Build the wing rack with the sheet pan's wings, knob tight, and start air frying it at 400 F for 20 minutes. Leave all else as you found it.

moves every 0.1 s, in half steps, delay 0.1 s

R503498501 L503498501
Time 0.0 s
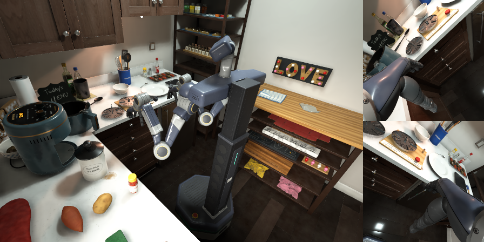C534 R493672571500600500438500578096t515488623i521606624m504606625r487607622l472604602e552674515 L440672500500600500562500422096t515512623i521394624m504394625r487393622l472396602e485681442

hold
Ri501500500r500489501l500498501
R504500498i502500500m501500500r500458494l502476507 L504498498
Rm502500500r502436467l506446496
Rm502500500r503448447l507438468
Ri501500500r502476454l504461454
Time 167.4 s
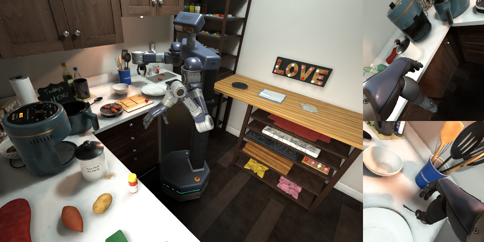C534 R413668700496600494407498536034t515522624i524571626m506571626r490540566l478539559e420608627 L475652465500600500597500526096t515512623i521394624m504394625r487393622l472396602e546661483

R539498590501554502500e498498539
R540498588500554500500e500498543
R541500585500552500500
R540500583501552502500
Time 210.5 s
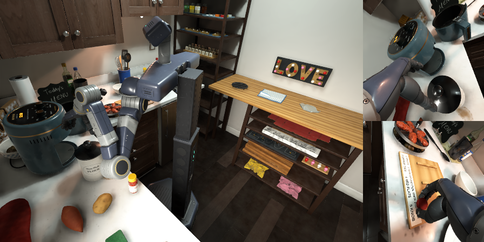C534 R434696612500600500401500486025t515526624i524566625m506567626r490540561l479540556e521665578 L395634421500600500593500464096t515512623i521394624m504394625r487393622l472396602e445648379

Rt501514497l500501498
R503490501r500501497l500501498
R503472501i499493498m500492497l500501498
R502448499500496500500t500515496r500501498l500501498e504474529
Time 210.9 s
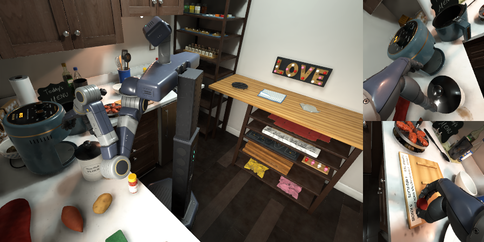C534 R435694613500600500401500486025t515526625i524566625m506567626r490541558l478541553e521664580 L395634421500600500593500464096t515512623i521394624m504394625r487393622l472396602e445648379

R502422499500488500500r500501498l500501498e503460548
R494408492500476500500t501517495i499492498m500491497e492452561
R481404481500464500500r500501499e474444570
R462424466500454500500r499502499e456446566
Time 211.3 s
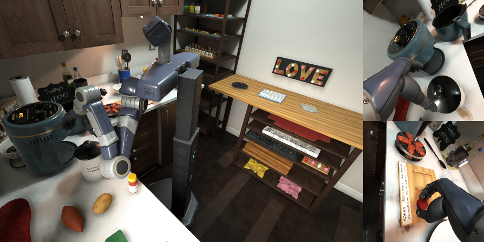C534 R433677611500600500404500472024t515527624i524565625m506567626r490542556l478542551e519654592 L395634421500600500593500464096t515512623i521394624m504394625r487393622l472396602e445648379

R442460450500450500500e438462553
R432486441500450500500e427474541
R434496440500450500500e423478534
R438500442500450500500e419478527
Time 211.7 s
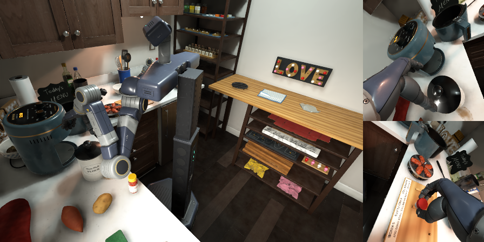C534 R420669601500600501421501438024t515527624i524565625m506567626r490543556l478542551e504646603 L395634421500600500593500464096t515512623i521394624m504394625r487393622l472396602e445648379

R439500444498450501500e414476521
R439500444498450501500
R437500445500450500500
R436498443501450502500
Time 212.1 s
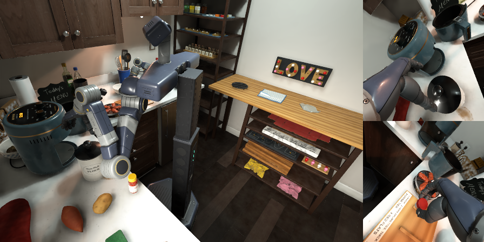C534 R405669588501600500451500413024t515527624i524565625m506567626r489543556l478542551e484641606 L395634421500600500593500464096t515512623i521394624m504394625r487393622l472396602e445648379

R435498442501450502500
R431498439500450500500e390462481
R424498434500450500500e383458467
R424502434499454503500e382462452
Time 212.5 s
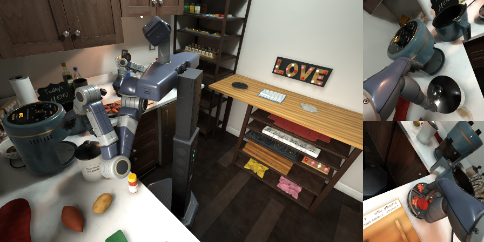C534 R389669575501600500488500401024t515527624i524565625m506567626r489543556l478542551e459633602 L395634421500600500593500464096t515512623i521394624m504394625r487393622l472396602e445648379

R430506437499462503500e395468443
R448514453501474502500e423478448
R475524475500486500500
R494522492
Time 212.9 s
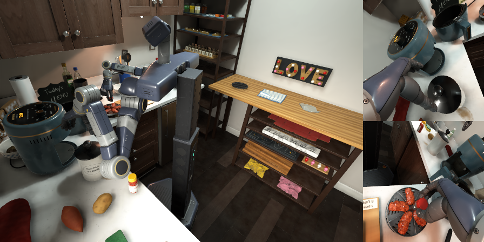C534 R375672563500600500514500401024t515527624i524565625m506567626r489543556l478542551e442629592 L395634421500600500593500464096t515512623i521394624m504394625r487393622l472396602e445648379

hold
hold
hold
hold
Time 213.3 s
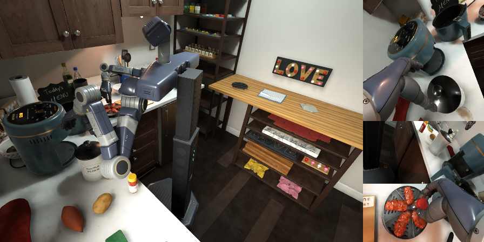C534 R375674563500600500515500401024t515527624i524565625m506567626r489543556l478542551e442629591 L395634421500600500593500464096t515512623i521394624m504394625r487393622l472396602e445648379

R503502501
R505506502
R507508505
R506508503
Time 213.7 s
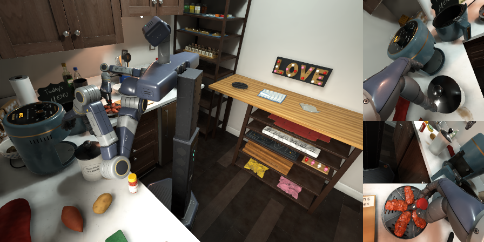C534 R375675563500600500515500401024t515527624i524565625m506567626r489543556l478542551e443630592 L395634421500600500593500464096t515512623i521394624m504394625r487393622l472396602e445648379

R504510500
R503510501
R503506501
hold
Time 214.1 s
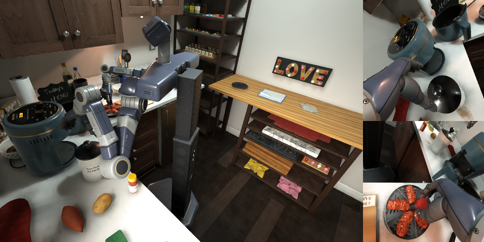C534 R375677564500600500515500401024t515527624i524565625m506567626r489543556l478542551e443631591 L395634421500600500593500464096t515512623i521394624m504394625r487393622l472396602e445648379

hold
hold
hold
hold
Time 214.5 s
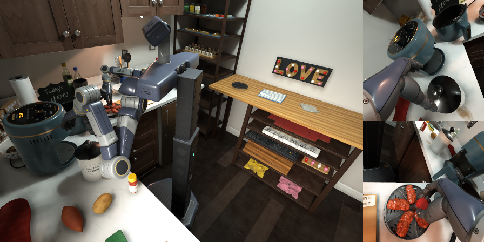C534 R375677564500600500515500401024t515527624i524565625m506567626r489543556l478542551e443631591 L395634421500600500593500464096t515512623i521394624m504394625r487393622l472396602e445648379

R504498503
hold
hold
R504504503
R504510503500504500500
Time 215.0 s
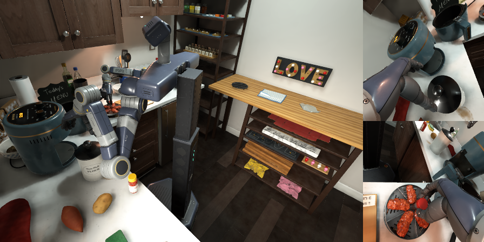C534 R375677564500600500515500401024t515527624i524565625m506567626r489543556l478542551e443631591 L395634421500600500593500464096t515512623i521394624m504394625r487393622l472396602e445648379

R503508501502528499500
R503502501502556499500e550526530
R505500502500572500500
R505500502500576500500
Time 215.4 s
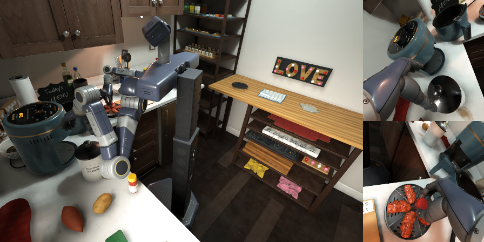C534 R375679563501600501486501401024t514527624i524565625m506567626r489543556l478542551e452637596 L395634421500600500593500464096t515512623i521394624m504394625r487393622l472396602e445648379

R503500501500580500500e566534522
R503500501501584502500
R504500500501588502500e558524515
R504500500500590500500t504516496i498492498
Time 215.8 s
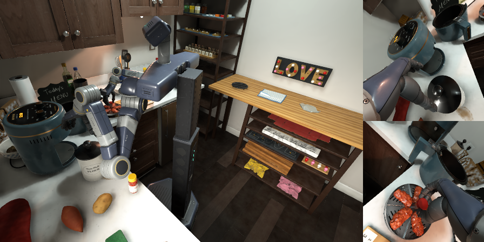C534 R375679563501600500430501428024t514527624i524565625m506567626r489543556l478542551e466644600 L395634421500600500593500464096t515512623i521394624m504394625r487393622l472396602e445648379

R502500499500592500500
R502500499500594500500
R504500498500594500500
R501500497502596499500
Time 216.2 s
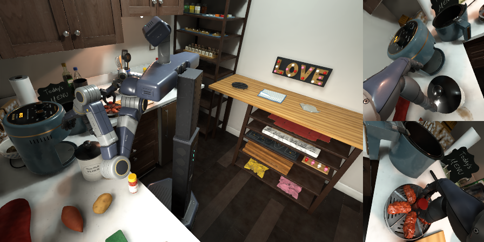C534 R375679563500600499400500491024t515527624i524566625m506567626r489543556l478542551e469648599 L395634421500600500593500464096t515512623i521394624m504394625r487393622l472396602e445648379

R501500497502596499500e448512466
R501500497502596499500
R500500500502596499500
R500500500502594499500e424496447
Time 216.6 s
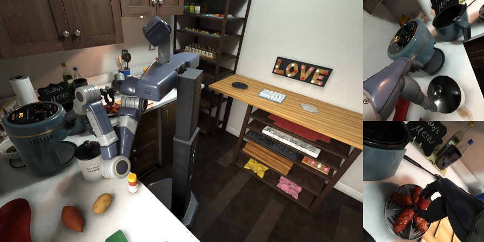C534 R375679563500600499420500559024t515527624i524565625m506567626r489543556l478542551e456651590 L395634421500600500593500464096t515512623i521394624m504394625r487393622l472396602e445648379

R500500500502592499500
R500500500502590499500
R499500498502578499500e438466460
R501502497501564497500e437410502
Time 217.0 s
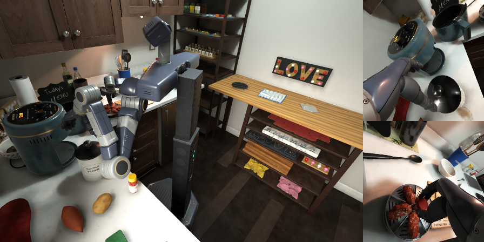C534 R374679563499600500475500597024t514527624i524565625m506567626r489543556l478542551e442647579 L395634421500600500593500464096t515512623i521394624m504394625r487393622l472396602e445648379

R502502499499562498500e440386511
R501500502499568498500e443392492
R501500502499574498500e453412475
R501500502500574500500e458432463
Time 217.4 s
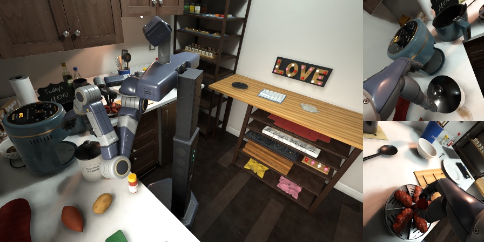C534 R374679563500600501525499597024t514527624i524565625m506567626r489543556l478542551e430625579 L395634421500600500593500464096t515512623i521394624m504394625r487393622l472396602e445648379

R501498502500566500500e470450464
R500498500498538501500
hold
hold
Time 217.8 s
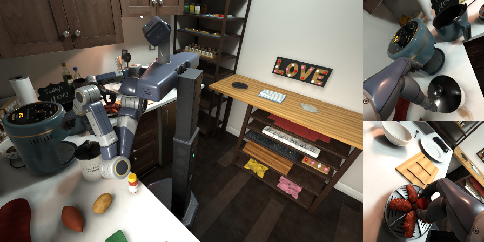C534 R374679564500600501559499581024t514527624i524565625m506567626r489543556l478542551e426619575 L395634421500600500593500464096t515512623i521394624m504394625r487393622l472396602e445648379

hold
Rt503512497i499495499m500493498
Rt501503499i500498499m500498499
Rt500499500i500501500m500501500
Rt500498500i500502500m500502500
Rt500497500i500503500m500503500
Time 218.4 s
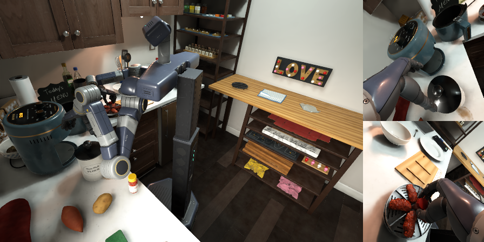C534 R374679563500600501559500581028t514525624i524567625m506569626r489543556l478542551e426619574 L395634421500600500593500464096t515512623i521394624m504394625r487393622l472396602e445648379

R503500501t500496500i500504500m500503500
Rm500503500
hold
R504498503500490500500t501500500m500500499r500498504l501498503
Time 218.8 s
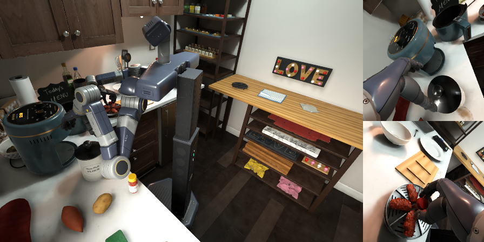C534 R374679563500600501559500581035t514522624i524571625m506572626r489543556l478542551e426619574 L395634421500600500593500464096t515512623i521394624m504394625r487393622l472396602e445648379

R504498500499452498500r500499503l500499503e509466525
R505500497499412498500t501501500r500498507l501498505
R506500499499396498500r500499504l500499503e537464562
R505498502498394501500l500500502
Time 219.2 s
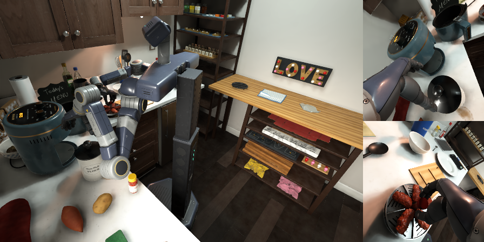C534 R374679563501600500506500600034t515522624i524571625m506571625r490541562l478540556e431612584 L395634421500600500593500464096t515512623i521394624m504394625r487393622l472396602e445648379

R505498502498394501500r500500502l500500502
R504500500500394500500r500500502
R503498501500396500500e570476563
R503498501498396501500r500500502l501500502
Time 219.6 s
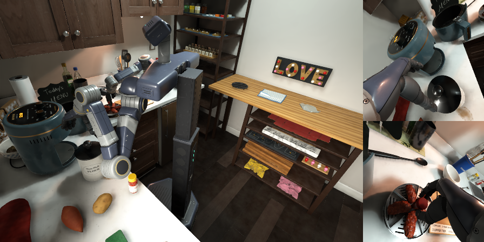C534 R375679563501600500432500573034t515522624i524571625m506571625r490541564l478540558e445607598 L395634421500600500593500464096t515512623i521394624m504394625r487393622l472396602e445648379

R503498501498396501500e578480554
R504498500498400501500
R503498501498416501500r500499501l500499501
R501500502498434501500e530486514
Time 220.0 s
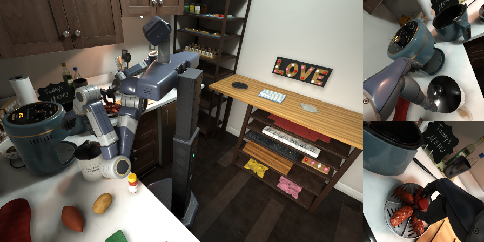C534 R375679563501600500400501508034t515522624i524571625m506572625r490541565l479539559e460603608 L395634421500600500593500464096t515512623i521394624m504394625r487393622l472396602e446648379

R499500503498442501500
R499498503500442500500
R501498502500442500500
R501498502498444501500e513560507
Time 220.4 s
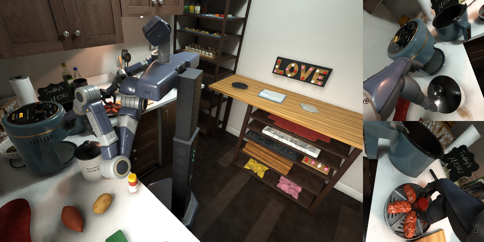C534 R375679563501600500407501464034t515522624i524571625m506572625r490540566l478539560e464604609 L395634421500600500593500464096t515512623i521394624m504394625r487393622l472396602e445648379

R503498501498444501500e510586502
R502498499501434502500e496602488
R502498499501420502500e473600471
R502502499500410500500
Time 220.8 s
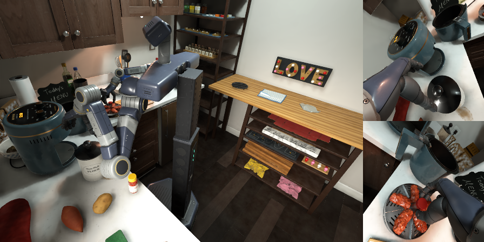C534 R374679563500600500436500423034t515522624i524571625m506572625r490540566l478539560e463624607 L395634421500600500593500464096t515512623i521394624m504394625r487393622l472396602e445648379

R503502501500402500500
R502500499500396500500
R502498499500392500500e396472428
R502498499501406502500e409458431
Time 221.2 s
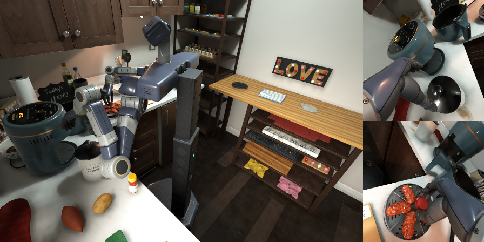C534 R374679563501600499508499400034t515522624i524571625m506572625r490540566l478539560e444624595 L395634421500600500593500464096t515512623i521394624m504394625r487393622l472396602e445648379

R503496501503448501500
R504496503502484499500
hold
hold
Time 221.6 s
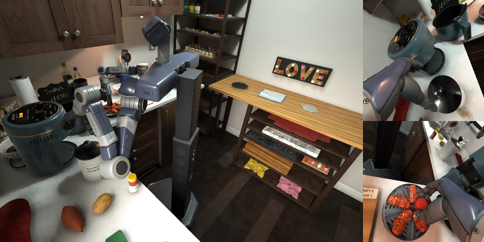C534 R374679563501600499531499405034t515522624i524571625m506572625r490540566l478539560e437621589 L395634421500600500593500464096t515512623i521394624m504394625r487393622l472396602e445648379

hold
hold
R500500500
R501502502501500502500
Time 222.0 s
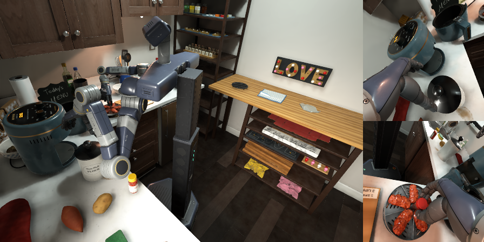C534 R374679563501600500531499405034t515522624i524571625m506572625r490540566l478539560e437621589 L395634421500600500593500464096t515512623i521394624m504394625r487393622l472396602e445648379

R503500501
hold
hold
Rt500502500i500498500m500499500
Rt500505500i500495500m500495500
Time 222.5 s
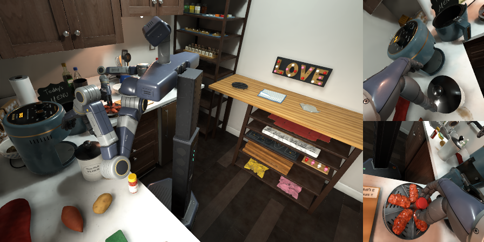C534 R374679563500600500531500405033t515523624i524571625m506571625r490540566l478539560e437621589 L395634421500600500593500464096t515512623i521394624m504394625r487393622l472396602e445648379

Ri500495500
Rt500505500i500495500m500495500
Rt500499500i499500500m500495500
Rt500502500i499498500m500499500
Rt501509498i499494499m500498499r500500499l501501499
Rt502515496i499492498m500496498r500500497l501501497
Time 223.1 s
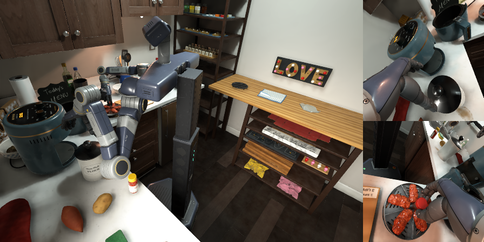C534 R374679563500600500531500405027t515525625i524567626m506566625r490540566l478539560e437621589 L395634421500600500593500464096t515512623i521394624m504394625r487393622l472396602e445648379

R503500501500502500500m500495498
R503500501500530500500t501514497i499491498m500494498r500500497l501500497
R504498503500572500500t501513497r500500497l501500498
R505498502500596500500t501514497i499491498l501500498e589520570
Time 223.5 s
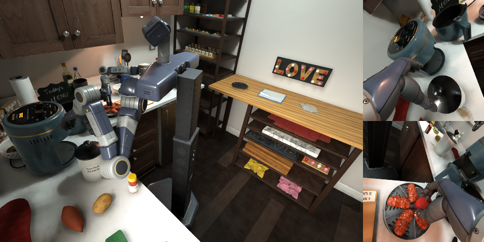C534 R374679563501600500505500400025t514526624i524567626m506566625r490540562l479540556e444623596 L395634421500600500593500464096t515512623i521394624m504394625r487393622l472396602e445648379

R505498502501602502500t502516496m500494498r500500497l500500498
R504500503501598502500t503517495i499490497m500492497l500500498e583504549
R503500501498592501500t504518495i498489497r500501497l500500498
R504498498498586501500r500501497l500501498e549474528
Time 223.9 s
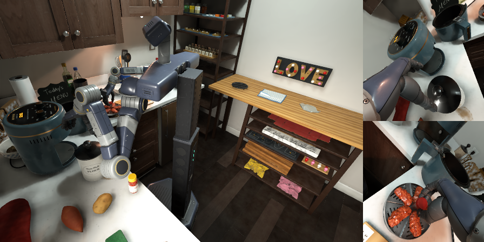C534 R374679564501600500436501423024t513527624i525566626m506566625r490540559l479540554e462624607 L395634421500600500593500464096t515512623i521394624m504394625r487393622l472396602e445648379

R504498498500578500500t505518495l500501498
R504498498500570500500r500501498
R504500498500568500500e500472504
R504500498502566499500r500501499l500501499
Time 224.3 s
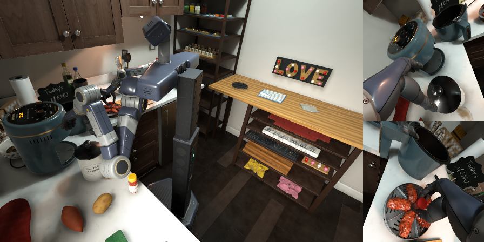C534 R375679564500600500405500469024t513527624i524566626m506566625r490541557l478541552e467616610 L395634421500600500593500464096t515512623i521394624m504394625r487393622l472396602e445648379

R504498498502566499500
R503500496500570500500
R501500497500582500500t506518495r499502499
R501500497502592499500e437520466
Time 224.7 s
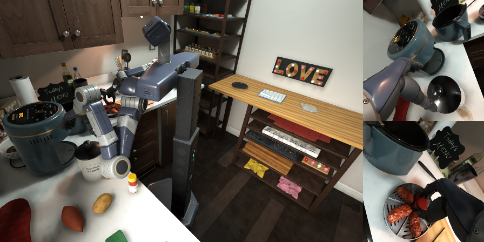C534 R375679563500600499403501524024t513527624i524566626m506566625r490542556l478542551e461618608 L395634421500600500593500464096t515512623i521394624m504394625r487393622l472396602e445648379

R501498497502598499500
R498498496502600499500e414514441
R498500496502602499500
R499498498504604498500
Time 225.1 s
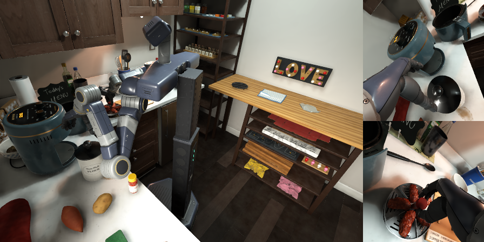C534 R374679563499600499445501584025t515526624i524566626m506565625r489543556l478542551e445622597 L395634421500600500593500464096t515512623i521394624m504394625r487393622l472396602e445648379

R501498502504604498500e430520424
R501500502502604499500e437498427
R503500501501604497500e441468432
R504498503501594497500e450454440
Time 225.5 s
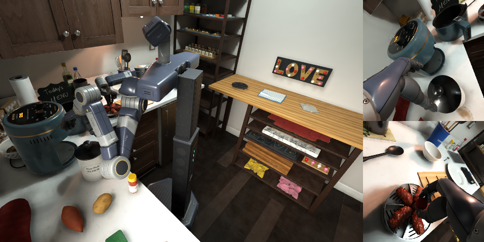C534 R374679563500600499521501598025t515526624i524566626m506565625r489543556l478542551e431621582 L395634421500600500593500464096t515512623i521394624m504394625r487393622l472396602e445648379

R502498504502556499500
hold
R504498503
hold
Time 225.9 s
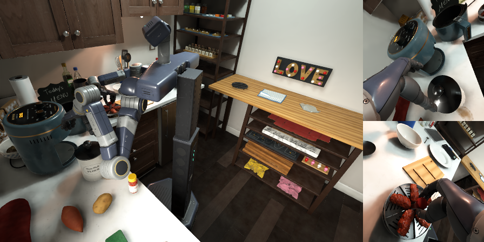C534 R374679563499600500544500590025t515526624i524566626m506565625r489543556l478542551e428618578 L395634421500600500593500464096t515512623i521394624m504394625r487393622l472396602e445648379

Rt503514497i499493498m500495498
Rt501504499i500498499m500499499
Rt500499500i500501500m500501500
Rt500498500i500502500m500502500
Rt500497500i500504500m500503500
Rt501497500i500504500m500504500
